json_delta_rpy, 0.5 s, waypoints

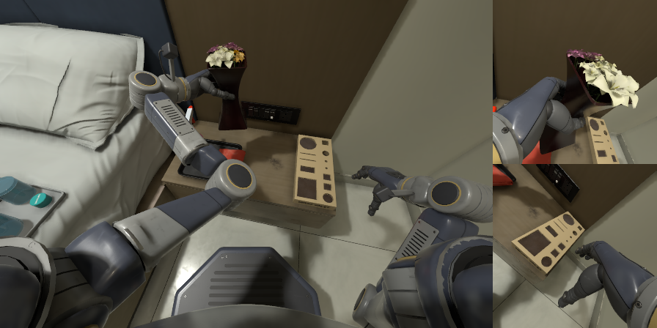R 345 -353 163, 0 0 -100, 100 0 0, 96, tips 15 -12 123, 21 106 124, 4 106 125, -13 107 122, -28 104 102. L 610 47 332, 3 -90 -42, -100 -3 -1, 45, tips 15 -19 124, 21 -79 125, 4 -79 125, -13 -80 121, -27 -80 109. Base. Head 0 54. Camera 106 -1 651, 58 0 -82, 0 -100 0

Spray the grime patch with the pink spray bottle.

{"right": {"position": {"x": -0.3, "y": 0.0, "z": 0.4}, "rotation": {"roll": 0.1, "pitch": -0.1, "yaw": 0.0}}, "left": {"position": {"x": 5.5, "y": 89.9, "z": 85.9}, "rotation": {"roll": -0.2, "pitch": 0.0, "yaw": -0.1}, "grip": 0.32, "thumb": {"thumb_x": 4.8, "thumb_y": -43.9, "thumb_z": -17.3}, "index": {"index_x": -0.8, "index_y": 27.6, "index_z": -6.8}, "middle": {"middle_x": 0.1, "middle_y": 13.3, "middle_z": -3.0}, "ring": {"ring_x": 0.4, "ring_y": 5.7, "ring_z": -0.8}, "little": {"little_x": 0.1, "little_y": 1.0, "little_z": 0.1}}, "base": {"forward": 0.0, "left": 0.1, "turn_left": 0.0}}
